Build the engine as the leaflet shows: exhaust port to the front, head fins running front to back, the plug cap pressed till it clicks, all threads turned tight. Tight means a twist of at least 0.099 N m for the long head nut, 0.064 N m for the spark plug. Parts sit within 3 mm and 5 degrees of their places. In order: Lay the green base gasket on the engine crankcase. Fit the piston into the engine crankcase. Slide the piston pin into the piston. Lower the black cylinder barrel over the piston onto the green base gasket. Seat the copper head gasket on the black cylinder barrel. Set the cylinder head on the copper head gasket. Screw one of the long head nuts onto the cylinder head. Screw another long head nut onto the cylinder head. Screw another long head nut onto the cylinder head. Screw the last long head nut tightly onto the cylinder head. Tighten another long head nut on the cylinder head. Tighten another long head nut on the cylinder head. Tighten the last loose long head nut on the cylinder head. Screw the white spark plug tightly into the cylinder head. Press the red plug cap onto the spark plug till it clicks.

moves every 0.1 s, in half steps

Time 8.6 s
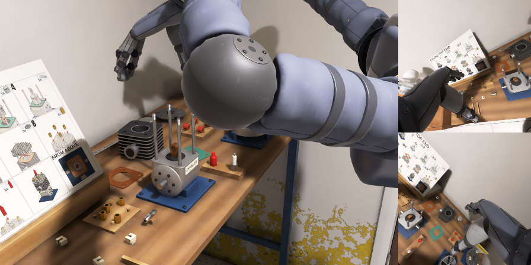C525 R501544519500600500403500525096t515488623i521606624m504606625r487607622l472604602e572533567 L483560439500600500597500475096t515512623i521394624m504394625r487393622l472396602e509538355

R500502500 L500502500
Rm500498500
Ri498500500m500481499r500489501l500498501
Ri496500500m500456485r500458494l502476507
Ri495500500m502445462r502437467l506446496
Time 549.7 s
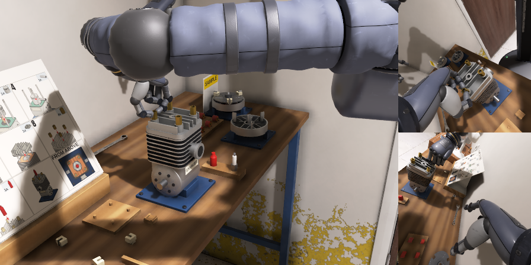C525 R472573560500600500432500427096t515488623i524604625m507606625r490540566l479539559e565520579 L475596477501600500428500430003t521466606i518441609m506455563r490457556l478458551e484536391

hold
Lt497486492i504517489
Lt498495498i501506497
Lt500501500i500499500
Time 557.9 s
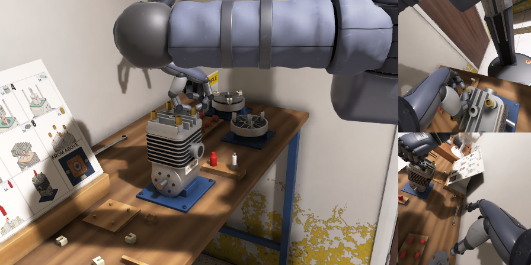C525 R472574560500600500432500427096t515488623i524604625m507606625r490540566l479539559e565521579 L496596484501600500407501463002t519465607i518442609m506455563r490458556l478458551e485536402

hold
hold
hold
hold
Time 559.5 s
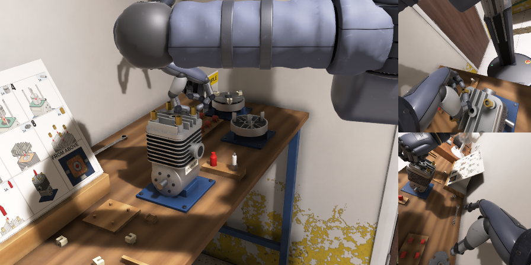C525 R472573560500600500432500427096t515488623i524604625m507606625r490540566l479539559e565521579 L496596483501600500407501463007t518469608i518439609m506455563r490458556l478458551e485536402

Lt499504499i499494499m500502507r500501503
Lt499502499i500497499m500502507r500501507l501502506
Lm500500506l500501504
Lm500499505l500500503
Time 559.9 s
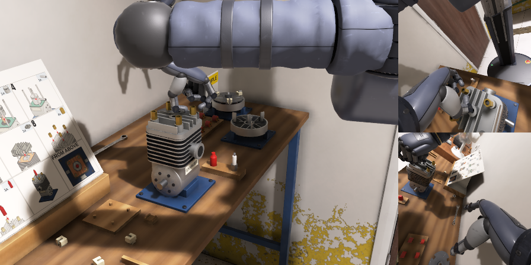C525 R472573560500600500432500427096t515488623i524604625m507606625r490540566l479539559e565521579 L496596483501600500407500463013t518473607i517433608m506457570r490459563l478460556e485536402

L500500500500490500500r500500502l500500502
L500500500500476500500r500500502
L501502498500460500500r500500502
L499502498500444500500l501500501
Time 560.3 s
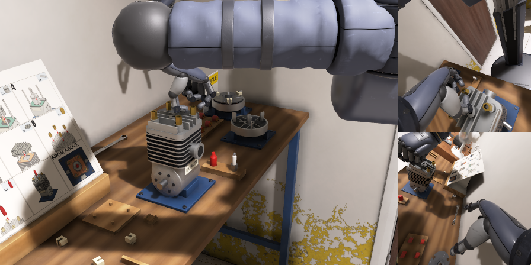C525 R472573560500600500432500427096t515488623i524604625m507606625r490540566l479539559e565521579 L496596483501600499415500448013t517473607i517433608m506456574r490459565l478460558e484535397

L499502498502436501500e500470446
L501502498502436501500
L501502498500436500500
L501504498500434500500e507436475
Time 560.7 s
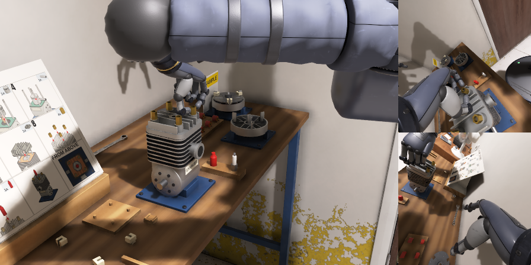C525 R472573560500600500432500427096t515488623i524604625m507606625r490540566l479539559e565520579 L496596483500600500448500414013t517473607i517433608m506456574r490459566l479460559e484528388

L500500500500434500500
L499500502500436500500e520392520
L500502500500448500500
L500500500500462500500e521426528
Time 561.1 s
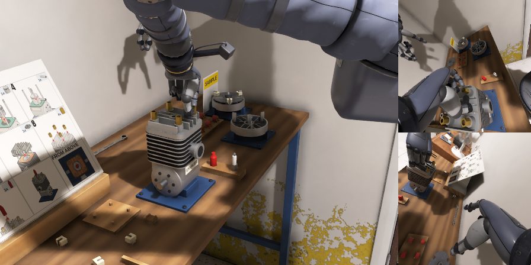C525 R472574560500600500432500427096t515488623i524604625m507606625r490540566l479539559e565521579 L496596482500600500490500400013t517473607i517433608m506456574r490459566l479460559e488509391

L502500501501476498500
hold
hold
hold
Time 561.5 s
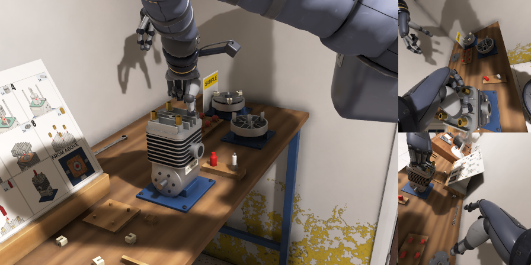C525 R472573560500600500432500427096t515488623i524604625m507606625r490540566l479539559e565521579 L496596482500600500501500400013t517473607i517433608m506456574r490459566l479460559e489504393

hold
Lt500499500i500501500
Lt500495500i500505500
hold
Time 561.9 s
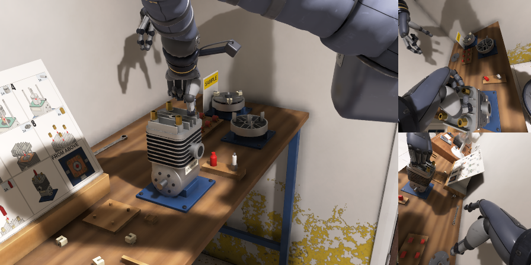C525 R472573560500600500432500427096t515488623i524604625m507606625r490540566l479539559e565521579 L496596483500600500501500400011t517472607i517435608m506456574r490459566l479460559e489504393

Li501505500
Lt500498500i501506500
hold
Lt500498500i500506500
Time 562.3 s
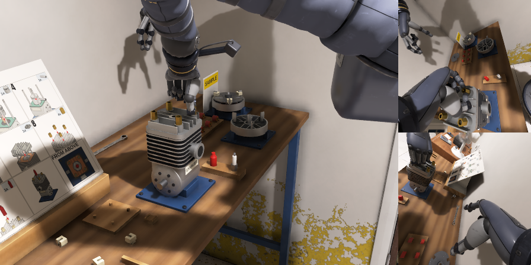C525 R472573560500600500432500427096t515488623i524604625m507606625r490540566l479539559e565521579 L496596483500600500501500400004t517467607i518441609m506456574r490459566l479460559e489504393

Lt500497500i500500499
Lt500501499i500502498
Lt501493496i502509495m500500499r500500499l500500499
Lt502486492i503516491m500500497r500500497l500500497
Lt502482490i504519487
Lm500500497r500500497
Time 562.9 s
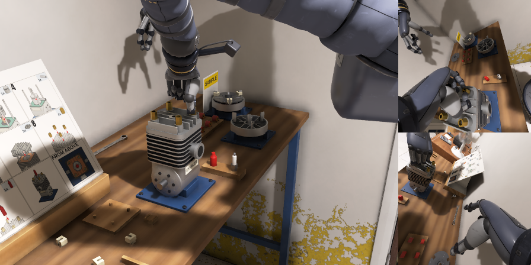C525 R472574560500600500432500427096t515488623i524604625m507606625r490540566l479539559e565521579 L496596483500600500501500400001t518466606i519442608m506456571r490459563l479460557e489504393

L502504499499508502500t502482489i504520487m500500497r500500497l501499498
L502506499499522502500m500500497l501499498
L502506499500530500500m500500497r500500497l501499498
L502506499500534500500m500500497l500500498
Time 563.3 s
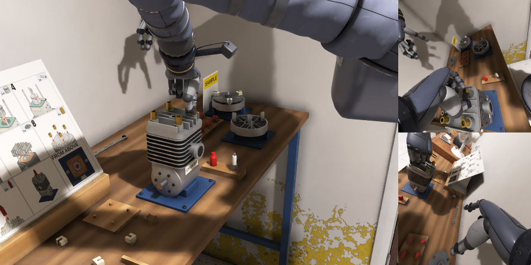C525 R472573560500600500432500427096t515488623i524604625m507606625r490540566l479539559e565521579 L496596483499600500488500401001t519466606i518443609m507456568r490459560l479459554e487510390

L502506499500536500500m500500497r500499497l500500498
L502506499500536500500
L502506499501534498500i505520486m500499497r500499498l500499498e493544494
L505506497501534498500
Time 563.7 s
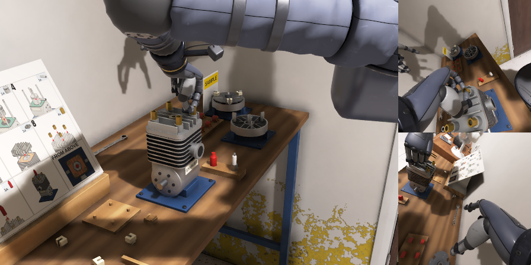C525 R472573560500600500432500427096t515488623i524604625m507606625r490540566l479539559e565521579 L496596483500600501464501407002t521466606i518442609m507456564r490459557l479459552e485522387

L505506497500536500500r499499499
L505506497498536499500
L505506497498536499500
L505506495500536500500t497481488i505521485r500499499
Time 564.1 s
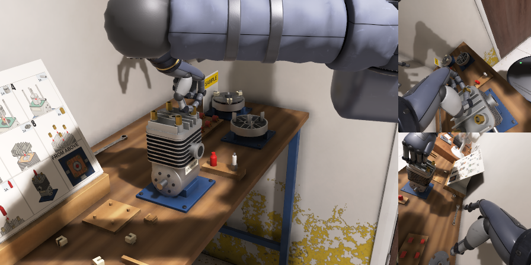C525 R472574560500600500432500427096t515488623i524604625m507606625r490540566l479539559e565521579 L496596484500600501442501419002t522466606i518442609m507455563r490458556l478458551e484529389

L505506495500528500500
hold
hold
hold
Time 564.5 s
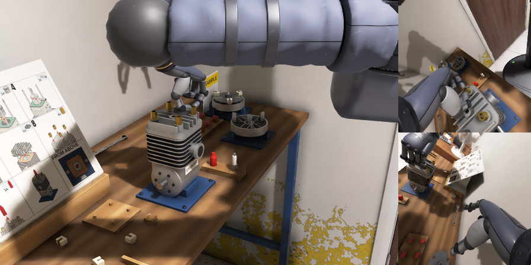C525 R472574560500600500432500427096t515488623i524604625m507606625r490540566l479539559e565521579 L495596484500600501433501426002t519466606i518442609m507455563r490457556l478458551e484532391

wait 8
Lt500482489i505521484
hold
hold
Lt500487493i504516490
Lt500496498i501505497
Lt500501500i500499500
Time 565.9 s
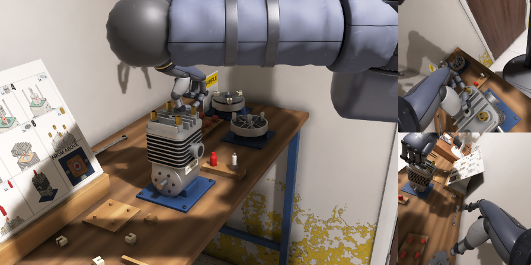C525 R472574560500600500432500427096t515488623i524604625m507606625r490540566l479539559e565521579 L496596484500600501433501426002t518466606i518442609m507455563r490457556l478458551e484532391

Lt501503500i500498500
Lt501504501i500496500
Lt501505500i500495499m500500501r500500501
Lt499507501i499492499m500501505r500501502l501502503
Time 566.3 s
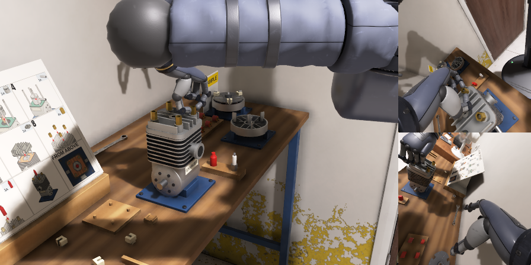C525 R472573560500600500432500427096t515488623i524604625m507606625r490540566l479539559e565521579 L496596483500600501433501426010t518471607i518437609m507455563r490457556l478458551e484532390

L500502500t499503500i499495499m500500506r500502506l500502505
Lm500500506r500501504l500501504
Lm500500506l500501502
Lm500501505r500502503l500500502
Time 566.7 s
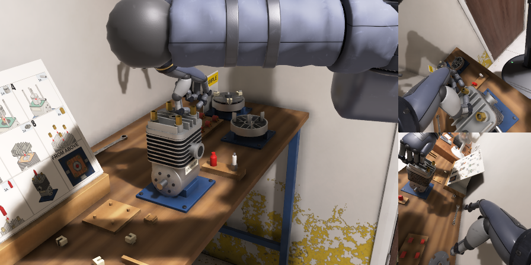C525 R472573560500600500432500427096t515488623i524604625m507606625r490540566l479539559e565521579 L496596483500600501432501426014t517473607i517433608m507456572r490459561l478461556e484532390

L500498500i500501500r500502504
L500492500
L499484498500498500500r500500502l501500502e501474496
L496480493500494500500r500499501e501474488
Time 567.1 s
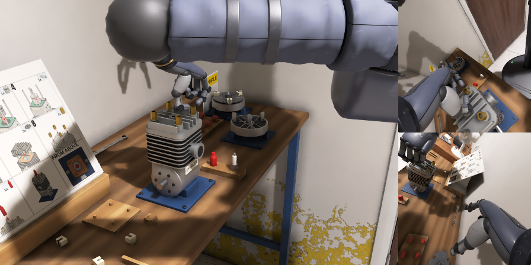C525 R472573560500600500432500427096t515488623i524604625m507606625r490540566l479539559e565520579 L496594483500600501433501425013t517473607i517434608m507457574r490461565l479461558e484530390

L492478483500484500500r500499501e503472472
L487478472500474500500l500500501
L478484459500462500500
L476492452500456500500
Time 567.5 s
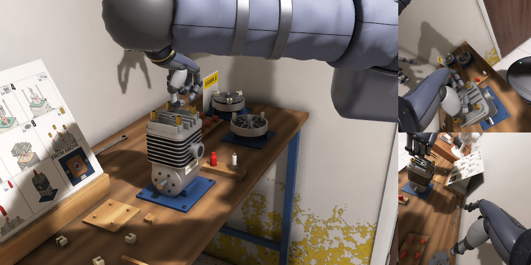C525 R472573560500600500432500427096t515488623i524604625m507606625r490540566l479539559e565520579 L492589476500600501452501412013t517473607i517434608m507457574r490460566l479461559e485524381

L479500455500458500500
L481504464500464500500
L486506476500476500500e511476474
L493506488498486499500
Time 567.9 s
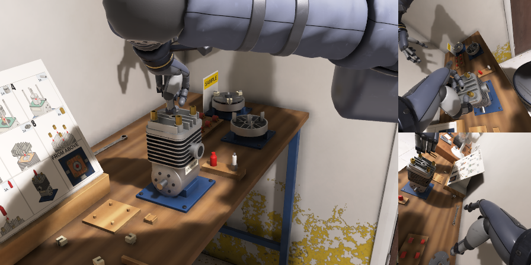C525 R472573560500600500432500427096t515488623i524604625m507606625r490540566l479539559e565520579 L489590469500600501473501404013t517473607i517434608m507457574r490460566l478461559e488520371

L497504495
hold
hold
hold
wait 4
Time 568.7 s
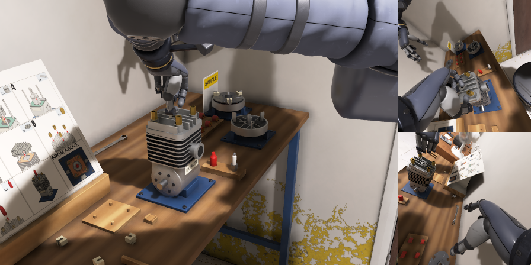C525 R472573560500600500432500427096t515488623i524604625m507606625r490540566l479539559e565520579 L489590469500600500474500403013t517473607i517434608m507457574r490460566l478461559e489519371

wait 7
L500510500
L500518500500498500500
L500526500
L501528498
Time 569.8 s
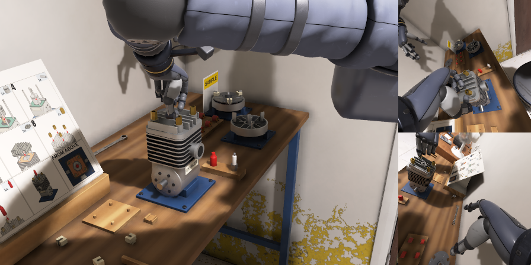C525 R472573560500600500432500427096t515488623i524604625m507606625r490540566l479539559e565520579 L488593469500600500475500403013t517473607i517434608m507457574r490460566l478461559e488520371

L500524500
L500516500
L500510500
hold
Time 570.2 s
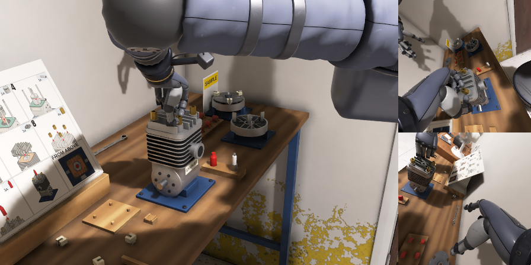C525 R472573560500600500432500427096t515488623i524604625m507606625r490540566l479539559e565520579 L488597468500600500475500403013t517473607i517434608m507457574r490460566l478461559e488522372

hold
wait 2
Lt500495500i501505500
hold
Li501505500
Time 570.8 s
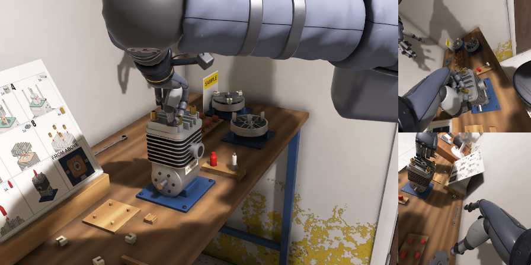C525 R472573560500600500432500427096t515488623i524604625m507606625r490540566l479539559e565520579 L488597468500600500475500403006t517469607i518438608m507457574r490460566l478461559e488522372

Li500505500
Lt500499500i500505500
Lt500498500i500505500
Lt500497499i500500499
Lt500499499i500502499
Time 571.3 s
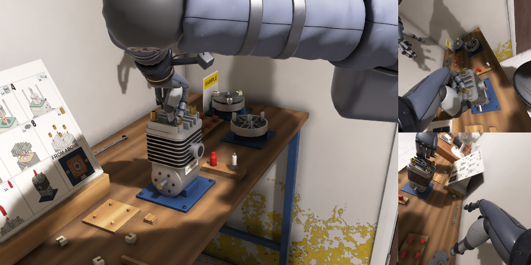C525 R472573560500600500432500427096t515488623i524604625m507606625r490540566l479539559e565520579 L488597469500600500475500403003t517466607i518441608m507457574r490460566l478461559e488522372

Lt501494496i502508495m500500499r500500499
Lt502488493i503515492m500500497r500500497l500500498
Lt502482489i504520486l501500497
Li504519487m500500497r500500497
L501500498500506500500t502482489i504520486m500500497r500500497l501499498
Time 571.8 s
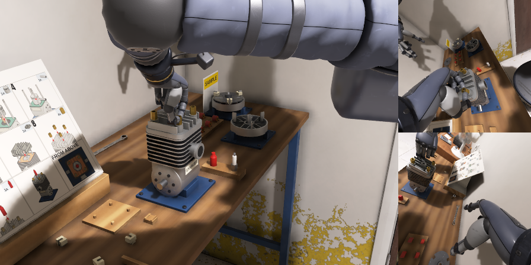C525 R472574560500600500432500427096t515488623i524604625m507606625r490540566l479539559e565520579 L488597469500600500475500403001t518465606i519442608m507457571r490460563l479461557e488522372

L501500498500520500500m500500497r500500497l501500498
L501500498500532500500m500500497r500500497l500500498
L502500499500538500500e495522511
L502500499502540501500m500500497r500499497l500500498
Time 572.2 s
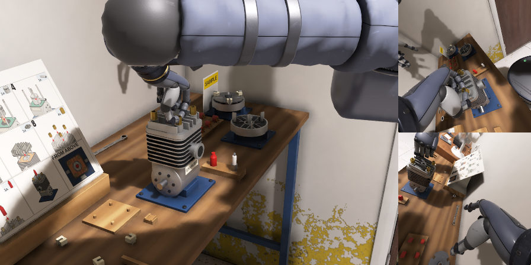C525 R472574560500600500432500427096t515488623i524604625m507606625r490540566l479539559e565520579 L488596469500600500456500410001t519465606i518442609m507457567r490460560l479460554e487527373

L502500499502540501500
L502500499500540500500
L502500499500540500500m500499498r499499499l500499499e494504531
L501500498500538500500
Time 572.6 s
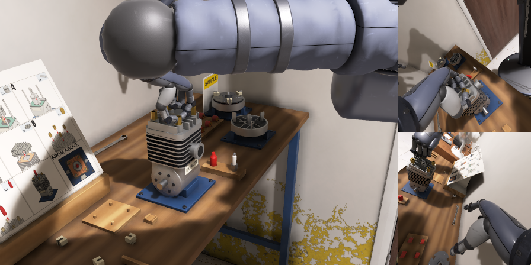C525 R472574560500600500432500427096t515488623i524604625m507606625r490540566l479539559e565521579 L489596469500600501431501427001t519465606i518442609m507456564r490459557l479460552e486531378

L501500498500538500500
L501500498500538500500m500499499r500499499l500499499
L501500496500538500500
L501500496499532502500
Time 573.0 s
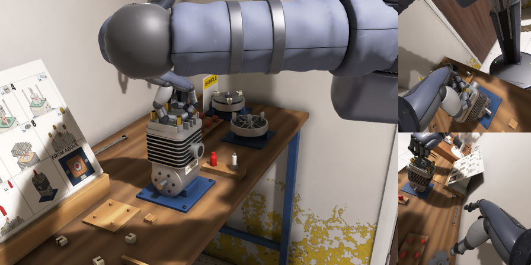C525 R472573560500600500432500427096t515488623i524604625m507606625r490540566l479539559e565521579 L489596469500600501414501449002t519465606i518442609m507455563r490458556l478459551e485534385

hold
L501500496500506500500
hold
hold
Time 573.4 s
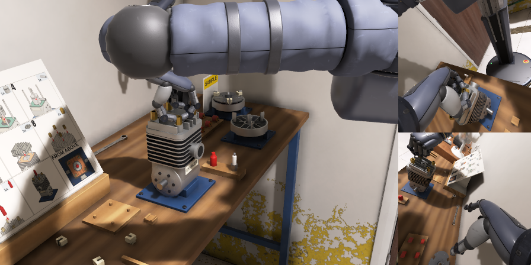C525 R472574560500600500432500427096t515488623i524604625m507606625r490540566l479539559e565521579 L489596469500600501410501456002t519465606i518442609m507455563r490458556l478458551e484535387

hold
hold
hold
hold
hold
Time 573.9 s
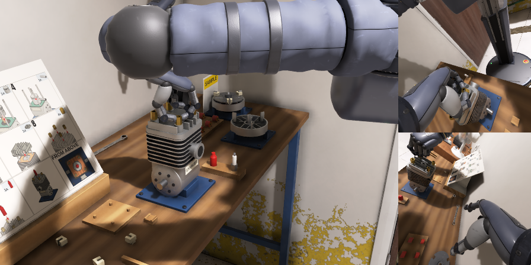C525 R472574560500600500432500427096t515488623i524604625m507606625r490540566l479539559e565521579 L489596469501600501410501457002t519465606i518442609m507455563r490458556l478458551e484535387

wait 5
Lt500482489i505521484r500499499
hold
Lt500490495i503513493
Lt500499500i500501500r500501500
